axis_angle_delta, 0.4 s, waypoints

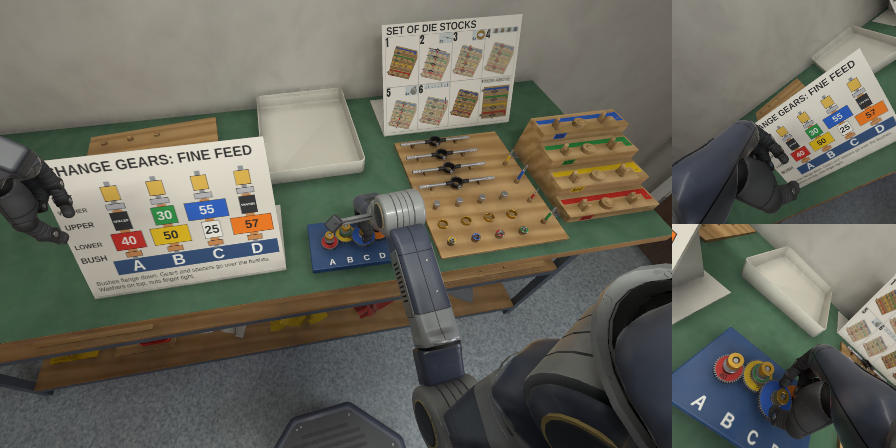R 499 -182 60, -1 0 -100, 100 -3 -1, 15, tips 15 26 124, 15 68 126, 6 43 73, -10 41 63, -21 39 58. L 422 259 348, 0 0 -100, -100 0 0, 14, tips 15 -27 124, 15 -67 126, 7 -44 74, -10 -40 66, -21 -39 59. Base. Head -14 54. Camera 103 -17 683, 56 -14 -81, -25 -97 0

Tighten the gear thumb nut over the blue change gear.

right position: 0.1 0.0 0.0; rotation: 0.01 0.00 1.00 48.4; gripper: 1.4; thumb: 0.0 0.0 0.0; index: 0.0 0.0 0.0; middle: 0.0 0.0 0.1; ring: 0.0 0.0 0.3; little: 0.0 0.0 0.1
left position: 0.0 0.0 0.0; rotation: 1.00 -0.02 0.00 0.1; gripper: 1.4; thumb: 0.0 0.0 0.0; index: 0.0 0.1 0.0; middle: 0.0 0.1 0.0; ring: 0.0 0.0 0.0; little: 0.0 0.0 -0.1
base: 0.0 0.0 0.0
